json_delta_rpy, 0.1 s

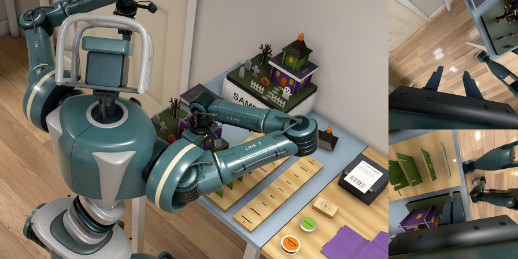R 295 -114 84, 0 0 -100, -99 15 0, 2. L 470 314 198, 0 -1 -100, -82 -57 1, 48. Base. Camera -681 -666 1320, 61 36 -71, 58 -81 9

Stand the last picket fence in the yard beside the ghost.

{"right": {"position": {"x": 0.5, "y": 14.3, "z": -10.1}, "grip": 0.00}}
